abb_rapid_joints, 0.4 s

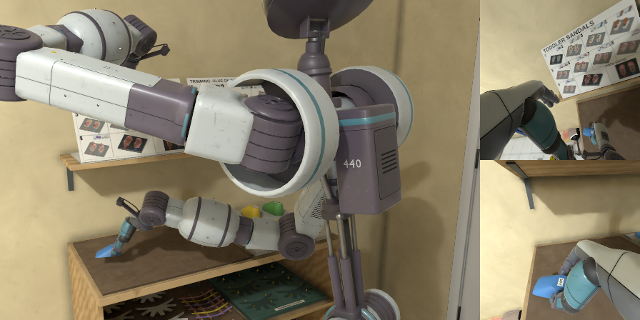R joints 37 11 -44 96 -13 -78 101, 740 47 74, 41 38 -83, 71 -70 2, 24, tips 21 25 153, 22 86 155, 9 54 85. L joints 118 41 -89 113 73 -86 73, 649 67 521, 0 0 -100, -100 0 0, 119, tips 22 14 152, 30 -130 154, 6 -130 154. Torso joints 558. Camera -486 877 688, 63 -75 -22, -77 -64 0
T_ROB_R: MoveAbsJ [36.5,10.7,-44.3,96.3,-13.0,-78.2,101.2], vmax, fine, tool0;
T_ROB_R: g_MoveTo 24.0;
T_ROB_R: Set_thumb [21.4,25.3,153.0];
T_ROB_R: Set_index [22.5,85.5,154.6];
T_ROB_R: Set_middle [8.9,53.9,84.5];
T_ROB_L: MoveAbsJ [118.5,40.9,-88.5,113.2,73.5,-85.9,72.7], vmax, fine, tool0;
T_ROB_L: g_MoveTo 119.0;
T_ROB_L: Set_thumb [21.5,13.6,151.9];
T_ROB_L: Set_index [29.9,-129.6,153.6];
T_ROB_L: Set_middle [5.8,-130.2,154.5];
Set_torso [557.9];

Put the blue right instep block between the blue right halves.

T_ROB_R: MoveAbsJ [31.7,14.8,-40.4,106.9,-17.2,-88.9,105.6], vmax, fine, tool0;
T_ROB_R: g_MoveTo 9.0;
T_ROB_R: Set_thumb [23.4,44.3,150.0];
T_ROB_R: Set_index [25.5,67.5,150.6];
T_ROB_R: Set_middle [9.0,54.9,78.9];
